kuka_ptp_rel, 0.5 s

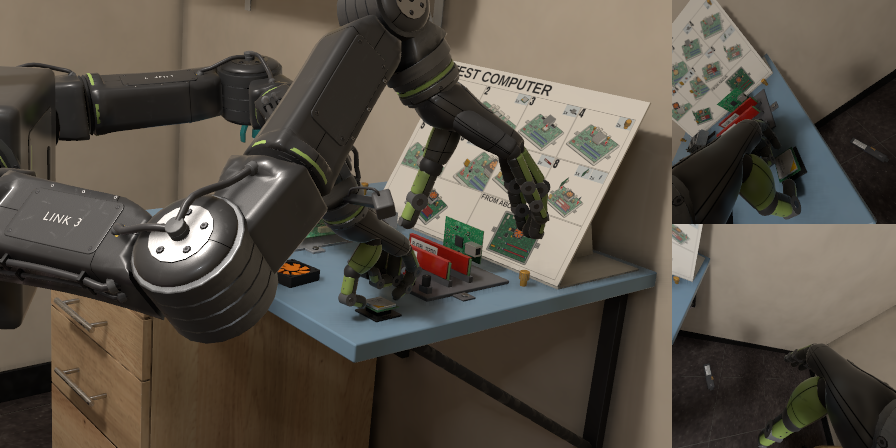R joints 91 43 -51 94 -115 104 -141, 538 -243 993, 0 0 -100, 100 0 0, 96, tips 15 -12 123, 21 106 124, 4 106 125, -13 107 122, -28 104 102. L joints 98 15 -99 96 63 -97 112, 515 38 791, -1 0 -100, -86 -52 1, 30, tips 16 -16 107, 16 -78 108, 6 -44 75, -10 -40 66, -21 -39 59. Torso joints 227. Base. Camera 271 -1140 1253, 15 95 -28, 99 -13 7

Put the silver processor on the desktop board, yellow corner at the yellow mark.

L: PTP_REL {A1 -0.40, A2 -0.09, A3 -0.22, A4 -0.11, A5 -0.38, A6 0.23, A7 0.16}
L: GRIP(18.3)
L: SET_thumb({thumb_x 1.0, thumb_y -11.2, thumb_z -1.0})
L: SET_index({index_x 1.0, index_y 11.2, index_z 0.0})
